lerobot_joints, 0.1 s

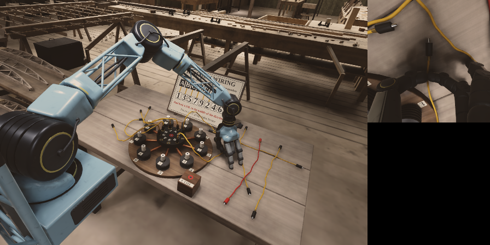R joints -10 73 -50 88 62 51 62, 737 -292 871, -4 -6 -100, -54 -84 7, 0, tips 0 -13 158, 30 96 176, 0 7 161, -30 95 176. Torso joints 644. Base. Camera -124 -454 1621, 75 35 -56, 46 -88 6
{"j1.pos": -9.7, "j2.pos": 72.6, "j3.pos": -50.5, "j4.pos": 87.6, "j5.pos": 61.7, "j6.pos": 51.4, "j7.pos": 62.1, "grip.pos": 0, "thumb_x.pos": 0.0, "thumb_y.pos": -13.5, "thumb_z.pos": 158.2, "index_x.pos": 30.3, "index_y.pos": 95.7, "index_z.pos": 175.8, "middle_x.pos": 0.0, "middle_y.pos": 6.6, "middle_z.pos": 161.0, "ring_x.pos": -30.3, "ring_y.pos": 95.4, "ring_z.pos": 175.8, "t1.pos": 643.8, "forward.pos": 0.0, "left.pos": 0.0, "turn_left.pos": 0.0}

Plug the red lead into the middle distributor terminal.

{"j1.pos": -9.2, "j2.pos": 72.4, "j3.pos": -50.0, "j4.pos": 87.7, "j5.pos": 62.2, "j6.pos": 51.3, "j7.pos": 61.4, "grip.pos": 0, "thumb_x.pos": 0.0, "thumb_y.pos": 2.5, "thumb_z.pos": 147.2, "index_x.pos": 30.3, "index_y.pos": 97.7, "index_z.pos": 174.9, "middle_x.pos": 0.0, "middle_y.pos": -18.4, "middle_z.pos": 142.0, "ring_x.pos": -30.3, "ring_y.pos": 97.4, "ring_z.pos": 174.9, "t1.pos": 643.7, "forward.pos": 0.0, "left.pos": 0.0, "turn_left.pos": 0.0}
